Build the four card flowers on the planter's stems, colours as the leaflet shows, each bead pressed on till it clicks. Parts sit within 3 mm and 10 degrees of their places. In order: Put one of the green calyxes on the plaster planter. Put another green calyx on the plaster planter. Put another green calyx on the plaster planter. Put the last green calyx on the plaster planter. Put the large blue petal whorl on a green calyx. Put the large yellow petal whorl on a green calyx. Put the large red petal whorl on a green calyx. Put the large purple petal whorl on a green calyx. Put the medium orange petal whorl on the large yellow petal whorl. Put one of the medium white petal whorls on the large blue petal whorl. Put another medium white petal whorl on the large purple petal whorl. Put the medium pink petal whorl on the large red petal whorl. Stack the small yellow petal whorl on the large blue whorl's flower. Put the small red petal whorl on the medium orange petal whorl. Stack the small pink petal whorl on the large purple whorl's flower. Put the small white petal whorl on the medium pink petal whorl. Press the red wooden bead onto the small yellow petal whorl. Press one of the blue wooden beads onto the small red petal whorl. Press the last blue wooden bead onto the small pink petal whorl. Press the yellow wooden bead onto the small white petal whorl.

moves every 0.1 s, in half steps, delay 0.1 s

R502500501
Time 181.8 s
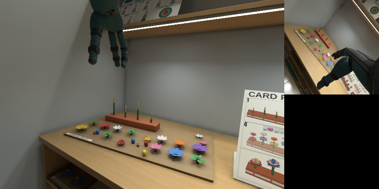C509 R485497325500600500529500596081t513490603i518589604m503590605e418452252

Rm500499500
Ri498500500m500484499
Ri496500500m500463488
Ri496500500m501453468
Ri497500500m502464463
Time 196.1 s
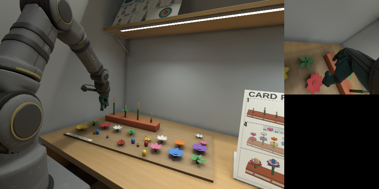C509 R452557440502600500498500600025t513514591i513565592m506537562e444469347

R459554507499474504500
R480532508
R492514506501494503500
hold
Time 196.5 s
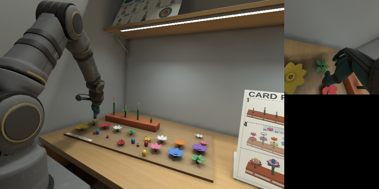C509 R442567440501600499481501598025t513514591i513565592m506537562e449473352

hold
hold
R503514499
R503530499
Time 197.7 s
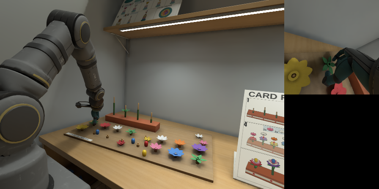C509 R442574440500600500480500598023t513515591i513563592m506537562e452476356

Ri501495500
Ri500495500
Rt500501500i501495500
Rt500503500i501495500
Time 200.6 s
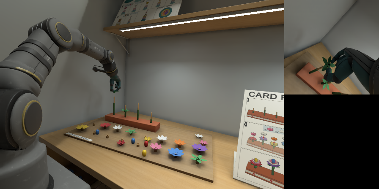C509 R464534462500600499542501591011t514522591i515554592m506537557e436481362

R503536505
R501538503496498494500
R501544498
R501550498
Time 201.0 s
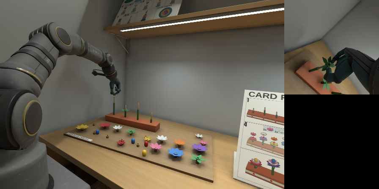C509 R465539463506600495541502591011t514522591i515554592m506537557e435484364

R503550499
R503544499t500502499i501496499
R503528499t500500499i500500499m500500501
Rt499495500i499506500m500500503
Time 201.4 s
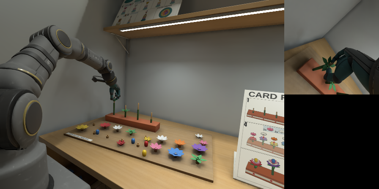C509 R465547463506600495541502591011t514522591i515554592m506537557e434485365

Rt499492499i499511499m500500505
Rt499492500i498511500
Ri499506500
Rt500498500i500502500
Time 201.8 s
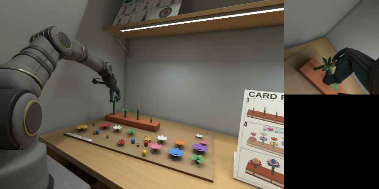C509 R465549463506600495541502591022t513515590i514563592m506536562e434486365

hold
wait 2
R503478499
R503458497500502500500
R512440483502508501500
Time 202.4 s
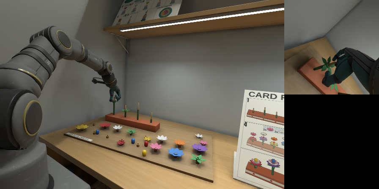C509 R465547463506600495541502591025t513514590i513565592m506537562e434485365

R523444463502514501500
R538476437501522503500
R548514419501528503500
R555546411503532503500
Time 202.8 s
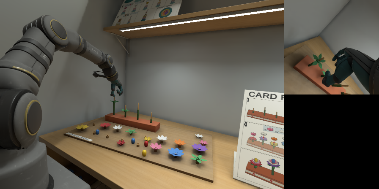C509 R469540456505600496549501587025t513514590i514565592m506537562e434480360

R556560409504534501500
R556564409501534503500
R556564409501534503500
R556564409501534503500
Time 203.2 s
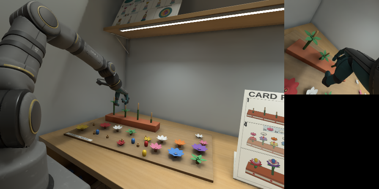C509 R478550440502600497566500575025t513514590i514565592m506537562e431474354

R556564409504534501500
R556562409504534501500
R555558411502532501500
R547546423501526503500
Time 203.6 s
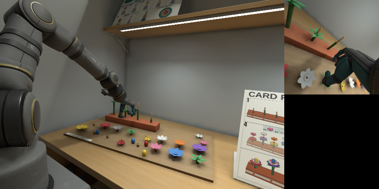C509 R488561424501600499580500560025t513514590i514565592m506537562e429473352

R537532441501520503500
R520516467
R510506484500506500500
hold
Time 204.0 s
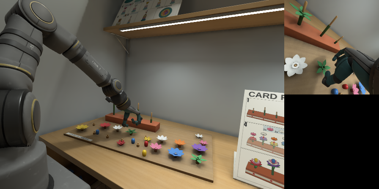C509 R493567415500600500586500551025t513514590i514565592m506537562e430473352

hold
hold
R502516501
R502532501500502500500
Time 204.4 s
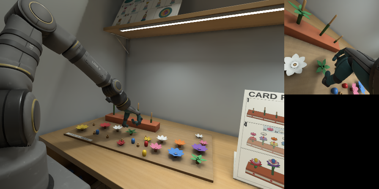C509 R493567414500600500586500550025t513514590i514565592m506537562e429474352

R502542501
R502538501
R501524498
R501512498
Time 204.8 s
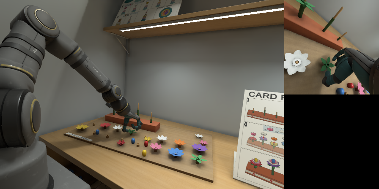C509 R494574415500600500587500550025t513514590i514565592m506537562e429476356

hold
Rt500502500i500497500
Rt500505500i500495500
hold
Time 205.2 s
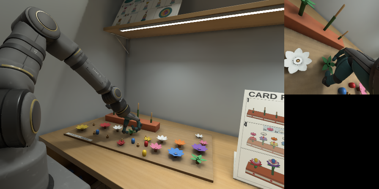C509 R493574414500600500587500550023t513514590i514563592m506537562e430477357

Ri501495500
Ri501495500
Rt501501500i501495500
Rt501503500i501495500
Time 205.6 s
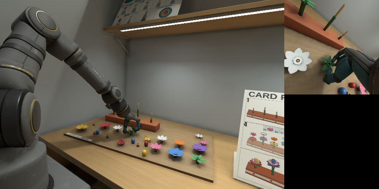C509 R493574414500600500587500550016t513519591i515557592m506537562e430477357

Rt501504500i501495500
Rt500500499i500499500
Rt500501499i500498499m500500498
Rm500500497
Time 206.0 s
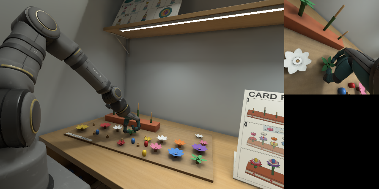C509 R493574414500600500587500550013t514520590i515555592m506537562e430477357

Rt500502500i500497499
Rm500500497
hold
hold
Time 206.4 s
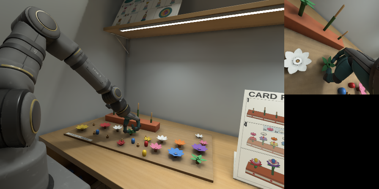C509 R493574414500600500587500550012t514521590i515554592m506537559e430477357

R502486501
R501464503500498500500
R506430515500486500500
R508406528500470500500
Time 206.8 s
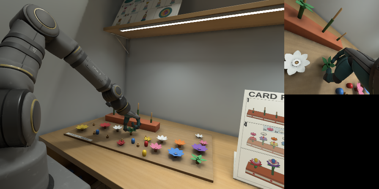C509 R493571415500600500587500550012t514521591i515554592m506537558e429476355

R514394547500460500500
R518392561500456500500e560470461
R520398572500454500500e558486479
R522404579500454500500
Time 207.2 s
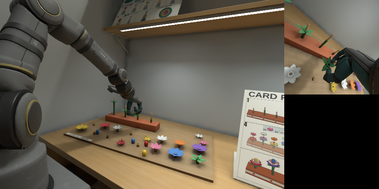C509 R495553423500600499573500569012t514521591i515554592m506537558e437469347

R523414588502454501500
R524428592502456501500
R521454583502462501500
R517480567500472500500
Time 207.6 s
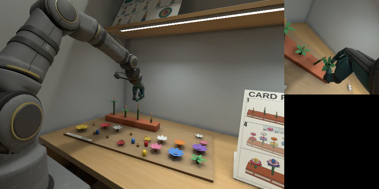C509 R499538438500600499552500586012t514521591i515554592m506537558e447471349

R512496540502484501500
hold
R501500503502498501500
hold
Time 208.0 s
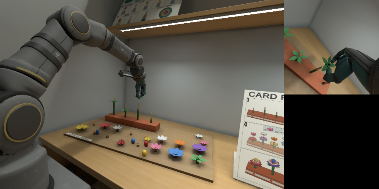C509 R501537445500600500543500590012t514521591i515554592m506537558e453475354

hold
R499512502496498492500
R499524504492498487500
R499536504492498487500
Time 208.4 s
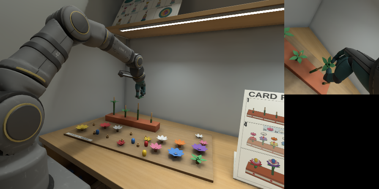C509 R501538445502600499542500591012t514521591i515554592m506537558e452475355

R500538500
R503544499
R501550498
R503550499
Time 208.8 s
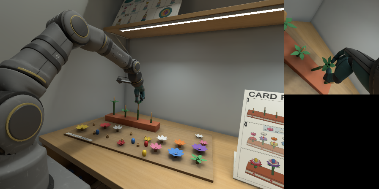C509 R501545446507600496542501591012t514521591i515554592m506537558e451477357

R501546498t500502499i501497499m500500499
R501528498t500500499i500500499m500500501
R500512500t499496501i499506500m500500503
Rt499493500i499510499m499500505
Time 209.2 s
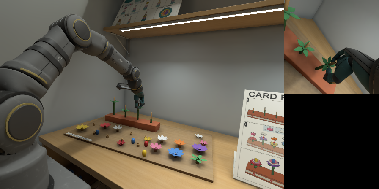C509 R501552446507600496542501591012t514521591i515555592m506537558e452479359

Rt499493501i499510500
Rt499496500i499506500m500500502
hold
Rt500500499
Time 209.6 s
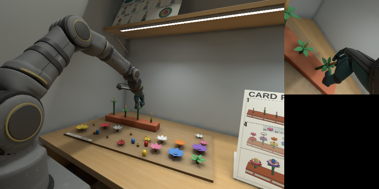C509 R501552446507600496542501591025t513514591i513565592m505537562e452479359

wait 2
R501478498
R504456495500502500500
R515436480499506502500
R529436459499510502500
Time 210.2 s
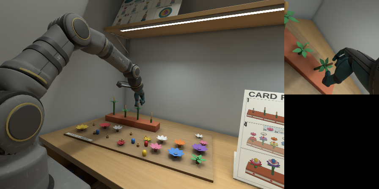C509 R501548445507600496542501591024t513514590i513565592m505537562e451478358

R548460432499516502500
R560492410502518501500
R567518400502522501500
R569530396501522503500
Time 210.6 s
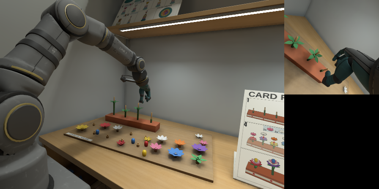C509 R509542434505600496550501586024t513514590i513565592m505537562e452473352

R569534396501522503500
R569536396501522503500
R571538397502522501500
R570538399502522501500
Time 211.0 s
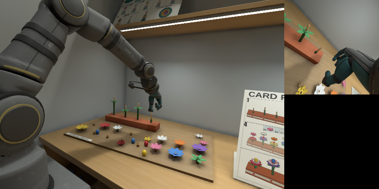C509 R521548416504600497561500579024t513514590i513565592m505537562e455469345

R568540398501522503500
R568538398501522503500
R568538398501524503500
R568538398502524501500
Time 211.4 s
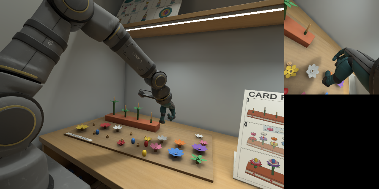C509 R533555398502600498572500570024t513514590i513565592m505537562e460468340

R568538398502522501500
R568538398502522501500
R569536396501522503500
R567532400501522503500
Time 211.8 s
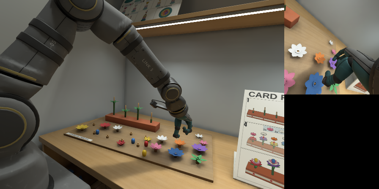C509 R544562380501600499581500559024t513514590i513565592m505537562e467469335

R556526415502518501500
R542518438502514501500
R524510466
R511502485
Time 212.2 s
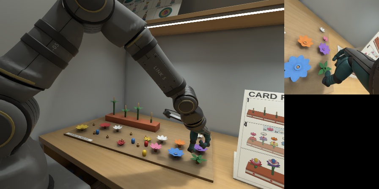C509 R554566366500600500586500550024t513514590i513565592m505537562e474471329

Re498500506
R500500500
hold
hold
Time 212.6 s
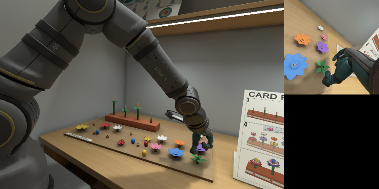C509 R554567365500600500587500550024t513514590i513565592m505537562e475471329

hold
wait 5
R500516500
R500534500
R498544499
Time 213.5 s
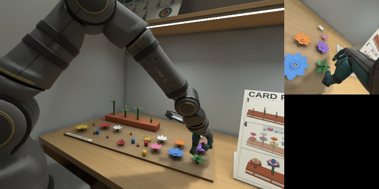C509 R554568365500600500587500550024t513514590i513565592m505537562e475472329

R499538502
R499524502
hold
R500504500
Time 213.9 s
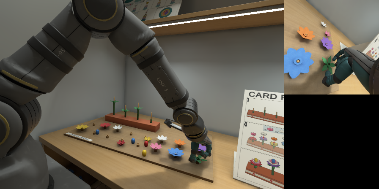C509 R554574365500600500587500550024t513514590i513565592m505537562e480474328

Rt500502500i500497500
Rt501504500i501495500
Ri501495500
Ri501495500
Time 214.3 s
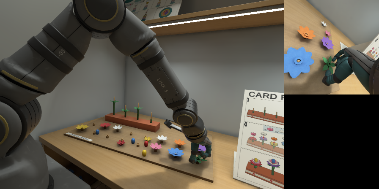C509 R554575365500600500587500550020t514516590i514562592m505537562e480474328

Rt500502500i500495500
Rt500502500i500495500
Rt500503500i500495500
Rt500503500i500495500
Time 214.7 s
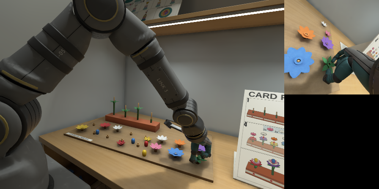C509 R554574365500600500587500550015t514519590i514556592m505537562e480474328

Rt500502500i500499500
R500500500i500498498m500500499
Rt500501499m500500497
Rt501502499i501496499
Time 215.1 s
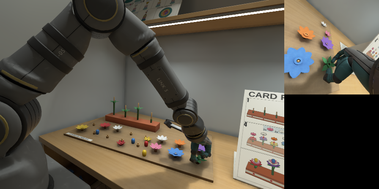C509 R554574365500600500587500550013t514521591i514555591m506537562e480474328

Rt500502499m500500497
hold
hold
R500486500
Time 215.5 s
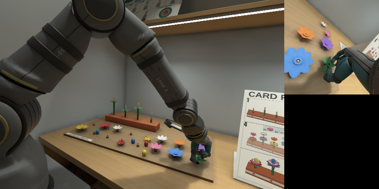C509 R554574365500600500587500550012t514522590i515554592m506537559e480474328

R499466504
R490432522500492500500
R478410545500482500500
R465410573500476500500
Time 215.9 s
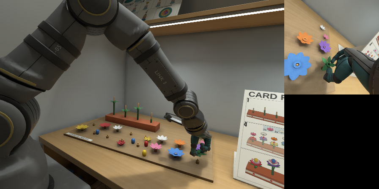C509 R553567367500600500585500552011t514522590i515554592m506537558e476472329

R454422592500474500500
R447440607500474500500
R445450614500472500500
R444460616500472500500
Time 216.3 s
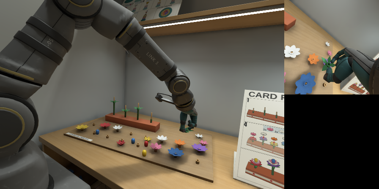C509 R545554383500600500576500565011t514522590i515554592m506537558e467468333

R443466618500472500500
R441474619499474502500
R440478621499474502500
R440482621500474500500
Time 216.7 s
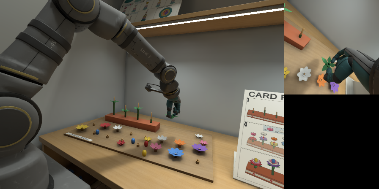C509 R535548404500600499565501576011t514522590i515554592m506537558e464469338

R441488619502472501500
R441494619502472501500
R444500616502474501500
R452506598500478500500
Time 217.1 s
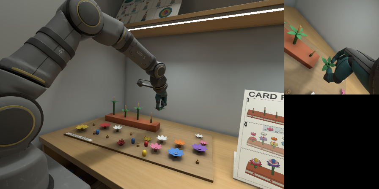C509 R525546425500600499551501586011t514522590i515554592m506537558e464473346

R464508575502484501500
R480506542
R492502518502496501500
hold
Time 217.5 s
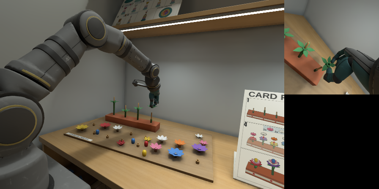C509 R519547437500600500543501590011t514522590i515554592m506537558e464478353

hold
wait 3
R503498497
hold
hold
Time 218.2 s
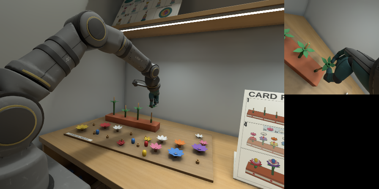C509 R519547437500600500543500590011t514522590i515554592m506537558e464478353

R501500498
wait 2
R501512498503500499500
R501526498507502498500
R501536498
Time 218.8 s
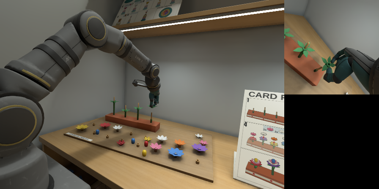C509 R519548437500600500543500590011t514522590i515554592m506537558e464478352

R501538498
R501544498
R501550498
R500550500
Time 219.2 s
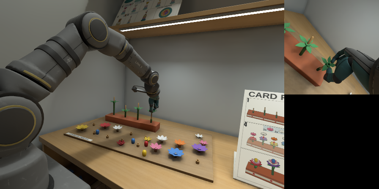C509 R519554437500600503544497590011t514522590i515554592m506537558e466479353

R500544500i500496499m500500499
R500528500t500499500i500500499m499500500
Rt499495501i499506499m500500502
Rt499493501i499510500m500500504
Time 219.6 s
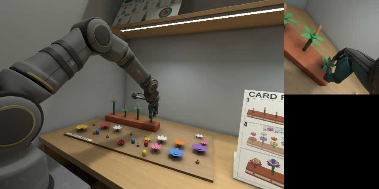C509 R519562437500600503543497590012t514521590i515554592m505537558e468481354

Rt499493500i498510500m500500504
Ri499506500
hold
hold
